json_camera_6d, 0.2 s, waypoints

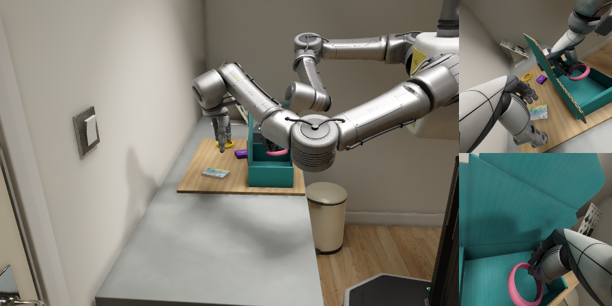R 144 -16 1348, 4 92 38, -63 -28 73, 0, tips 17 43 134, 24 58 135, 6 56 135, -11 52 132. L -15 -33 1223, 9 92 39, -7 39 -92, 71, tips 12 -8 134, 25 -94 135, 6 -95 135, -11 -95 131. Base. Camera 1449, -3 -93 -38
{"right": {"position": [0.144, -0.016, 1.348], "rotation": [-0.778, 0.269, -0.567, -0.627, -0.278, 0.728], "gripper": 0.000, "thumb": [0.017, 0.043, 0.134], "index": [0.024, 0.058, 0.135], "middle": [0.006, 0.056, 0.135], "ring": [-0.011, 0.052, 0.132]}, "left": {"position": [-0.015, -0.033, 1.223], "rotation": [0.993, -0.058, -0.103, -0.073, 0.392, -0.917], "gripper": 0.071, "thumb": [0.012, -0.008, 0.134], "index": [0.025, -0.094, 0.135], "middle": [0.006, -0.095, 0.135], "ring": [-0.011, -0.095, 0.131]}, "base": [0.000, 0.000, 0.000]}

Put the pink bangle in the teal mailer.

{"right": {"position": [0.145, 0.019, 1.364], "rotation": [-0.778, 0.264, -0.570, -0.627, -0.276, 0.728], "gripper": 0.000, "thumb": [0.014, 0.055, 0.130], "index": [0.024, 0.052, 0.133], "middle": [0.006, 0.050, 0.133], "ring": [-0.011, 0.052, 0.132]}, "left": {"position": [-0.035, -0.017, 1.284], "rotation": [0.956, 0.020, -0.294, -0.278, 0.385, -0.880], "gripper": 0.071, "thumb": [0.012, -0.007, 0.134], "index": [0.025, -0.094, 0.135], "middle": [0.006, -0.095, 0.135], "ring": [-0.011, -0.096, 0.131]}, "base": [0.000, 0.000, 0.000]}
